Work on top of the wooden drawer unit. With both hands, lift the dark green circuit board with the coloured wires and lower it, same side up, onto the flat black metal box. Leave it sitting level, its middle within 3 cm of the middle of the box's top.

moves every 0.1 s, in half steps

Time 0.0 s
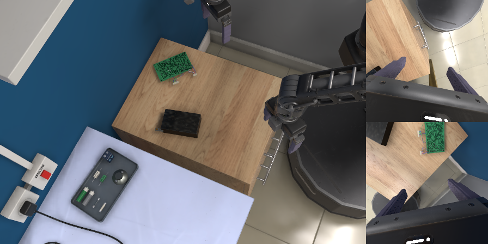C567 R498763443500600500450500586110e570649445 L542768350500600500550500413110e610653332

R502498500 L502498500
R502502500 L502502500
R502510500e500514500 L502512500e498514500
R504522499e500528500 L502524500e500528500
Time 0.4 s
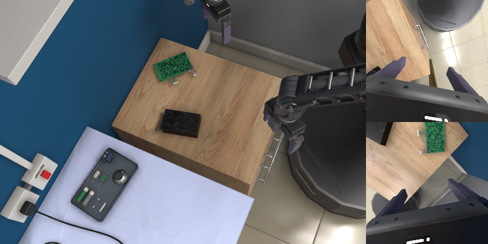C567 R498765443500600500450500587110e569650445 L542771350500600500550500413110e610654332

R504534499e500538500 L502536500e500538500
R502544500e496542499 L502544500e498542500
R502548500e494544499 L503548497e496544501
R502544498e496544501 L502546498e498542500
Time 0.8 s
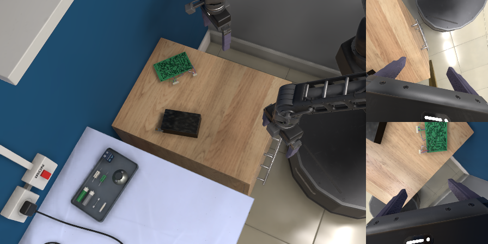C567 R498775443500600500450500586110e569659445 L542781350500600500550500414110e609663333

R502540500e498542500 L502540500e498542500
R502538500e500540500 L502538500e500540500
R502534500e500540500 L502534500e500540500
R502536500e500540500 L502536500e500540500
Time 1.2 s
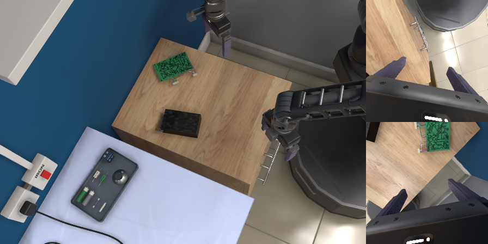C567 R498784443500600500450500586110e569668445 L542790350500600500550500414110e609672333

R502538500e500540500 L502538500e500540500
R502538500e500540500 L502538500e500540500
R502536500e500540500 L502536500e500540500
R502536500e500540500 L502536500e500540500
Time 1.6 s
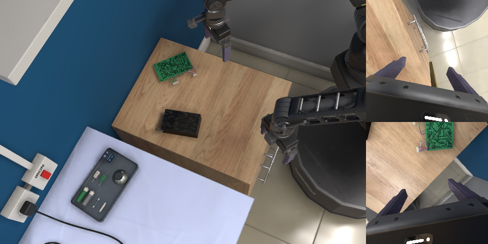C567 R498793443500600500450500586110e569677445 L542798350500600500550500414110e609681332

R502538500e500540500 L502540500e498542500
R502536500e500540500 L502538500e500540500
R502534498e500540500 L502534500e500540500
R502526498e504538499 L502528500e504536499
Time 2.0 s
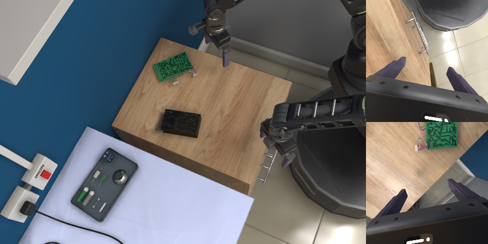C567 R498801443500600500450500586110e569686445 L542807350500600500550500414110e609689332

R502516500e504528499 L502518500e504526499
hold
hold
hold
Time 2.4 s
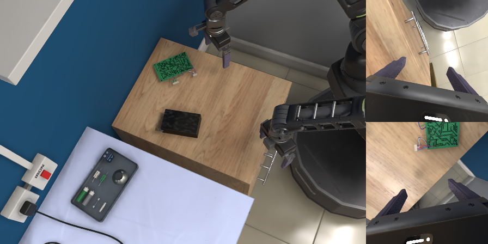C567 R498803443500600500450500586110e570689445 L542808350500600500550500414110e610693332

hold
hold
R490484502495502503489 L495496507504496501500
R475470506489504507466 L487490515510490500500
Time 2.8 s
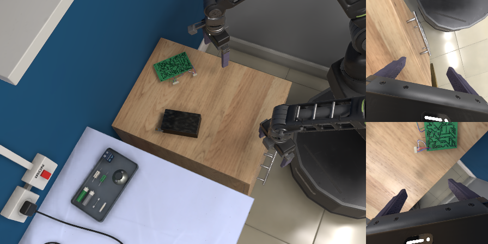C567 R496800443499600497451502587110e570689445 L541808351500600502552502415110e610693332

R459464509484508510500 L479486523514484499500
R447468510480510513460 L472484531518478500500
R437482512477510516460 L469484536522476499500
R433496513475510516465 L467486536522474499500
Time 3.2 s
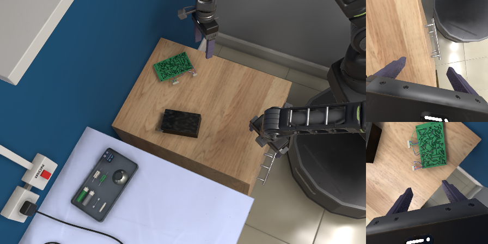C567 R484796446489598482456511589074e568692448 L534805358500599516566513426110e607696330

R434510515475512516500 L465488537523474501500
R436516515475512518500 L465488537525474501500
R441514511477510517500 L468492532522476499500
R445512512481508515500 L472494529518480500500
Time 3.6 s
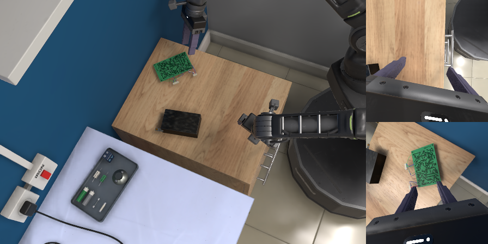C567 R469799449476591466461523589053e562700454 L526803365496595532578523442110e604700327

R457508510484508512500 L478494521515484501500
R471502507488506509500 L486496518513488501500
R486496503
L500498500502498500500
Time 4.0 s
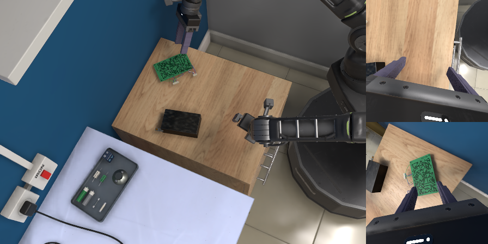C567 R464800450471587461463527589053e559706457 L524802368493592538582527450110e603701326

L502498500
R502498500
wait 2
L504498499
R504496499
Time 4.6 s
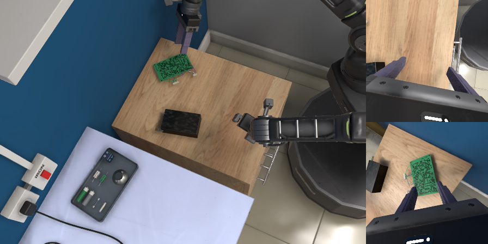C567 R464800450470587461463527589053e559706457 L524802368493592538583527450110e603702326

hold
hold
hold
R500514498
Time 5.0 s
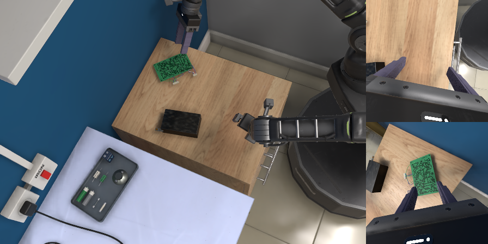C567 R464800450470587461463527589053e559706457 L524802368493592538583527450110e603701326

R497532497498502500500
R499540496
R502538498
R503532497
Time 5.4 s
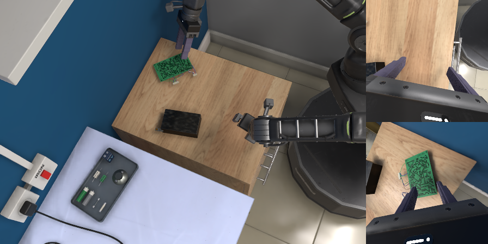C567 R463809449470587460464528589053e557710458 L524802368493592538583527450110e603701326

R505528497
R505518495
R506510490502502500500
R511504477502514500500
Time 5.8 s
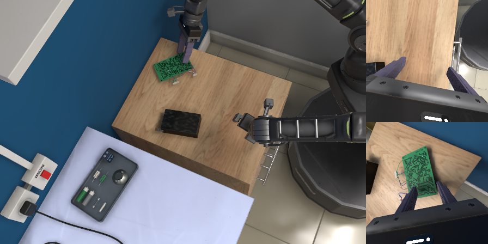C567 R464813448470587462466528590053e556711458 L524802368493592538583527450110e603701326

R517500467500526500500
R517496465500532502500
R513496468500534500500
R511496469500534500500
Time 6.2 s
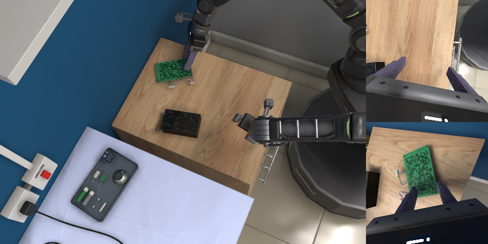C567 R467813441461587470489527595053e560702454 L524802368493592538583527450110e603702326

R509498469500534500500
R509498467500534500500
R507498466500532500500
R503498467500532500500
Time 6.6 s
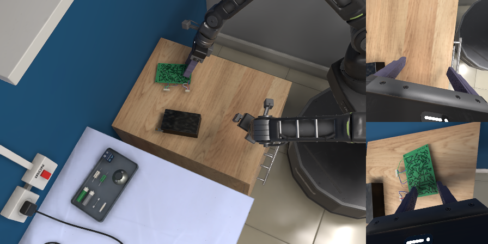C567 R469813433455587481513528595053e562696447 L524802368493592538583527450110e603702326

R501498467500534500500
R499498467500534500500
R497498468500534500500
R494498466500532500500
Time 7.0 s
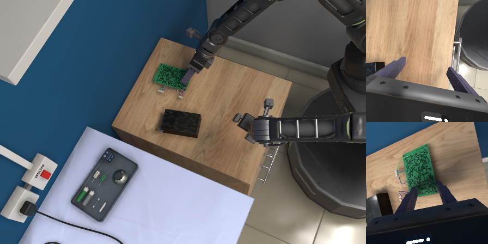C567 R468813426451587493537528589053e561693433 L524802368493592538583527450110e603702326

R494496466500532500500
R491496469500534500500
R489496472500532502500
R495494485500520502500
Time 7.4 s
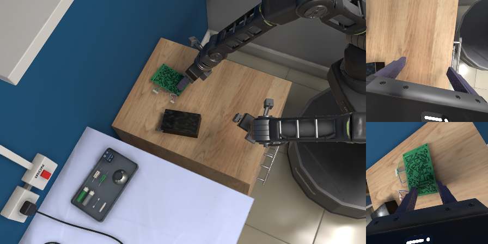C567 R466813420451587504557528577053e560694413 L524802368493592538583527450110e603702326

R504490501
R510478510
R510462510
R507446505
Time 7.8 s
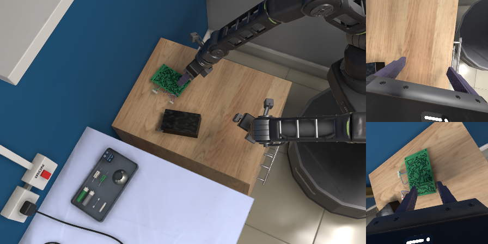C567 R467807422451587505558528577053e563691412 L524802368493592538583527450110e603701326

R504440501
R502460500
hold
hold
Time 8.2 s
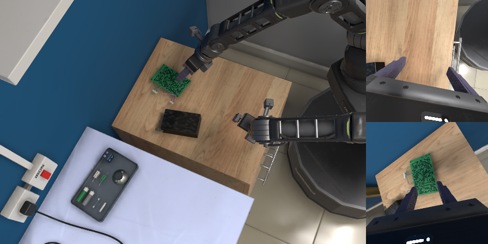C567 R467800422451587505558528577053e567688412 L524802368493592538583527450110e603702326

hold
R500476500500494502503 L497498507504494501494
R494454501501488504508 L489498515508490500480
R490432502501480506500 L479496523514484499500
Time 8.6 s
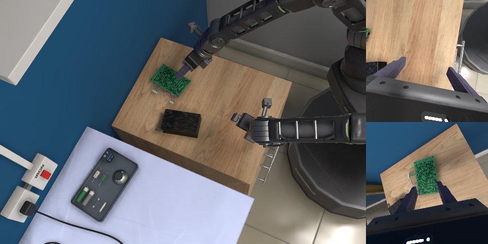C567 R466794422449586502552529580053e569686414 L522802371491591542585529456110e602702326

R484420504502474508515 L468496532518478500465
R482422504502470510500 L463496537522474499500
R480434504500468510514 L461496537524474499460
R480450502500468510500 L459496538525472501467
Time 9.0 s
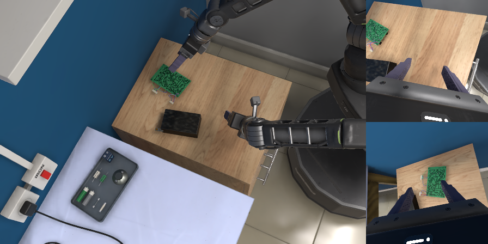C567 R462779423444582490530531590074e574682427 L513802379483583554592533478078e599707325

R482462504500468510507 L459496538525472501461
R482476502501466512500 L459496538525472501500
R482490504501466512506 L459496538524472499463
R482502504502468510500 L459496538524472499500
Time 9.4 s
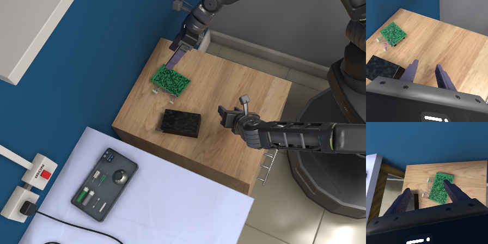C567 R457775424442578477504531595087e574684436 L504801387472572563594533505042e596712323

R484512502502468510503 L461496537523474501474
R484522502501466512500 L459494536523472501500
R484528504501466512500 L459494534525472501500
R484532504501466512500 L461496536524472499500
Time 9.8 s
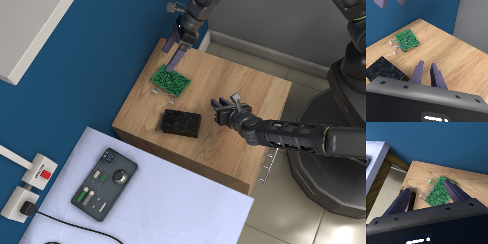C567 R453781425443574463478530593090e567690441 L494801395458561567591529530020e593718323

R484536504503466512500 L461496536524472499500
R485540505502468510500 L459496534525472501500
R486542503500468510500 L459496534525472501500
R486540503501468512500 L459496534523474501500
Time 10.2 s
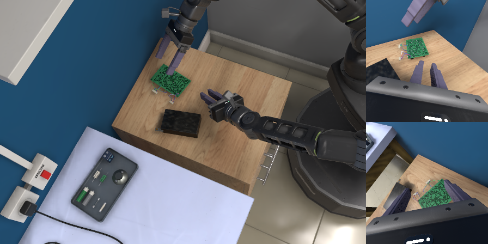C567 R449790426449570450453527584090e558700446 L485800403445549567582521553020e590727322

R487538505501468512500 L459496534523474501500
R487534505501466512500 L460498534524472499500
R486530503500468510500 L460498534524472499500
R487522505502470510500 L463496529523474501500
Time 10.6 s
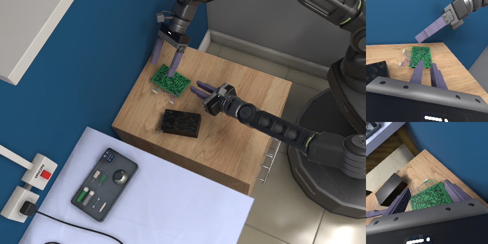C567 R446798427457566438432521570090e550714450 L476801411432539562570508571020e587742323

R488514503502474510500 L468496524521478501500
R492508502502480508500 L473496518516482500500
R497504503499486504500 L482498512510486500500
R500498500498492502500 L491498506506492501500
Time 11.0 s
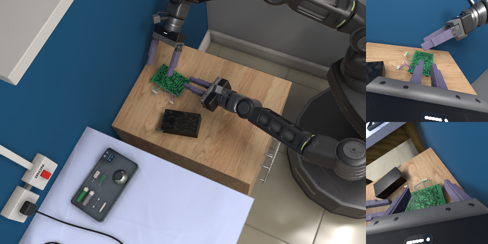C567 R444800428464565433422518560090e545725451 L470801415425533557560500580020e587756325

hold
R502496500 L502496500500500502500
hold
R502500500 L504500501
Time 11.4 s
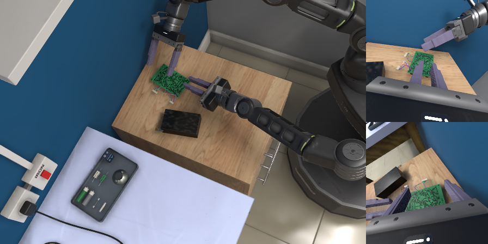C567 R444800428464564433421518559090e545726451 L470801415424532557560500580020e587758325

R504510499 L502512500
R503522497 L502524500
R505532497 L502532502
R505536497 L500536502
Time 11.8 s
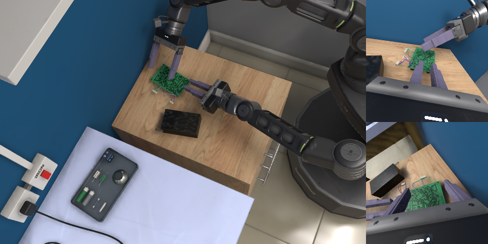C567 R444806427464565433421518559090e545728451 L470807415424532557560500580020e587762327

R505532497 L500532502
R505526497 L500526502
R507518496 L498518502
R509510494 L495510503
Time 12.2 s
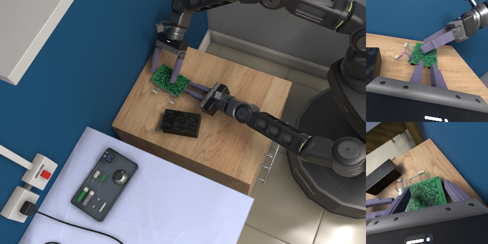C567 R445812427464564433421518559090e544731452 L469812416424532557560500580020e588767330

R511502493 L495504505
R511498493 L493500506
R511496493 L493496506
R511498493 L495496505
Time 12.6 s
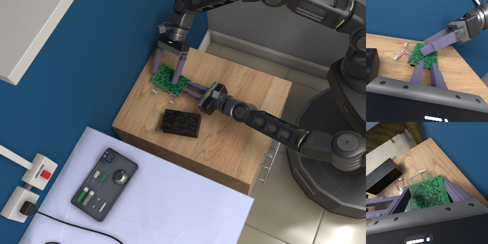C567 R447812426463565433422517560091e545728452 L467813417424532557560500580020e587766334

L497498503
R510500491500498498500
hold
hold
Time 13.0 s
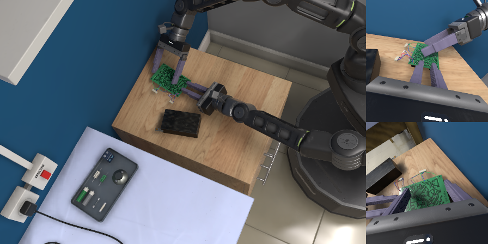C567 R447812426462565434422516560091e545727452 L467812416424532557560500580020e587765335

R510492491 L501494506
R510484491 L501486506
R510472491 L501472504
R508464492 L501462504
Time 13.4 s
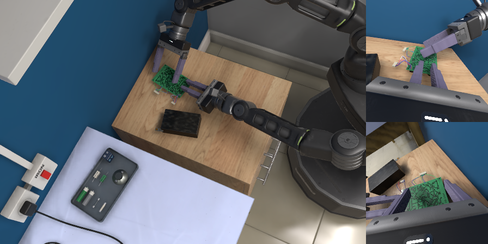C567 R448808425463565433422517560090e546725452 L467808417424532557560500580020e587763334

R503454497 L502456502
R502456500 L504456499
R502464500 L503466497
R502476500 L502476500
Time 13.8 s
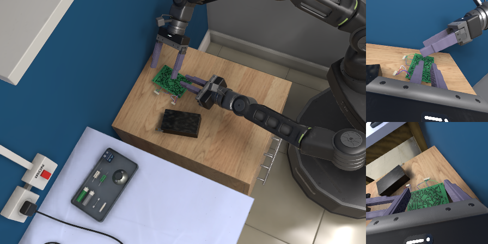C567 R448800425464565433422517559090e547720451 L467801417424532557560500580020e586756332

R502486500 L502486500
L504494499
hold
hold
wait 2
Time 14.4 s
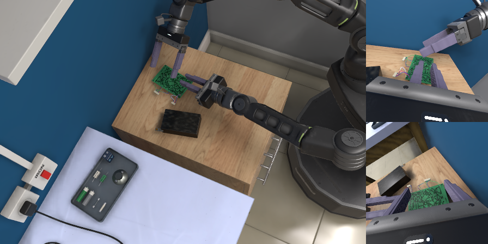C567 R448799425464565433421517559090e548720451 L467800417424532557560500580020e586755332

hold
L502496500
hold
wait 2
R500500502 L511504493
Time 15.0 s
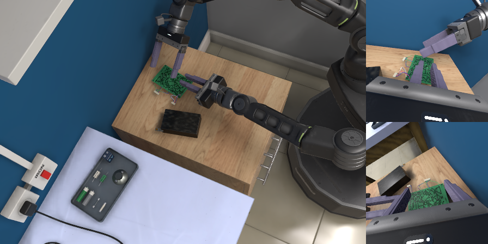C567 R448799425464565433421517559090e548720451 L467800417424532557560500580020e586755332

R498504502 L518508490
R497514503 L518516488
R497524505 L516524490500502500500
R500534502e489526496 L515534493
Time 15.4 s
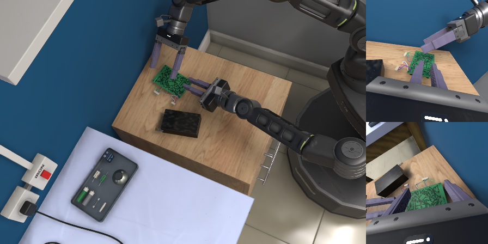C567 R447803426464565433421518559090e546723451 L470804415425533557560500580020e587760326

R500536500 L513536495
R502532498 L507534496
R504526501 L504528499
R508518498 L500518502
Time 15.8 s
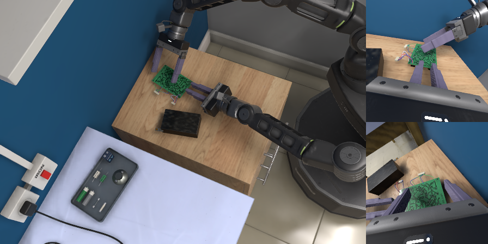C567 R447810426464565433421517559090e545728451 L471811414425533557561500579020e588766326

R509510494 L497510505
R510502491 L493504506
R510498491 L493502506
R511498493 L493498506
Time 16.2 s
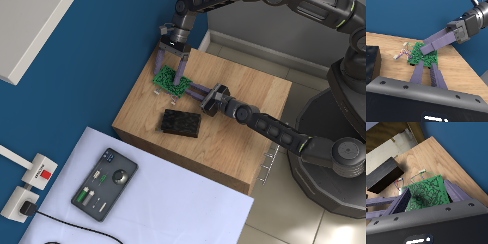C567 R448812425463565433422517560090e545726451 L470813415425532558561500579020e588767330

R511498493 L495496503
hold
hold
L499500506
hold
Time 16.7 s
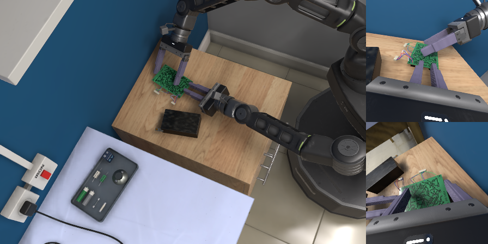C567 R448812425462565434422516560091e546725451 L469813415425533557561500579020e588766331

R510498491
R510492490 L499494504
R510484490 L499486504
R510474491 L499472504
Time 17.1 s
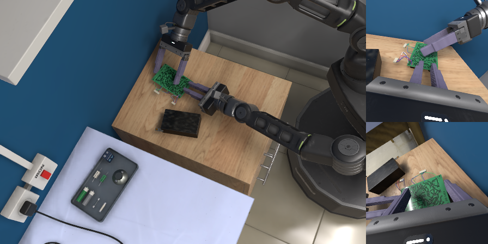C567 R449810425463565434422516560090e546724451 L469811416425533557561500579020e587765331

R508464492 L501462504
R504454499 L502456502
R504456499 L502456498
R502464500 L502464500
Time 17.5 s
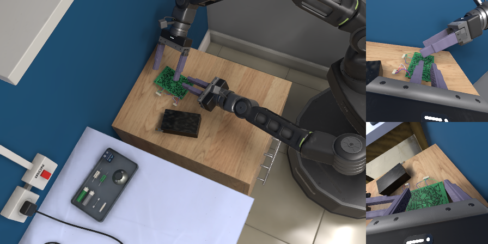C567 R450801424463565433422517560090e548719451 L469802416425532557561500580020e586758329

R502476500 L502474500
R502486500 L504486499
hold
hold
hold
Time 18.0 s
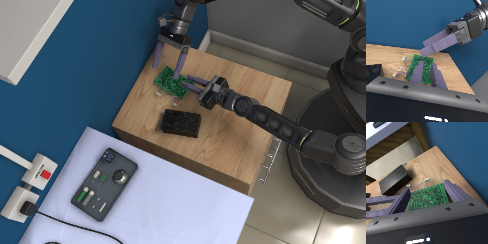C567 R449799424464565433421517559090e549718451 L469800416425533557561500579020e586755329

R500500500 L511502493
R497504503 L518506490
R497514503 L518514488
R496524501 L516524490
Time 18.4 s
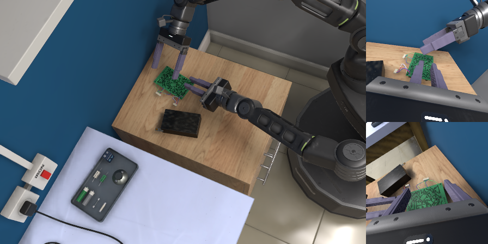C567 R449801424464565433421517559090e548720451 L471802414425533557561500580020e587759324

R498534500 L512534491
R500536500 L511538493
R502532500 L507534496
R504526499 L503528497
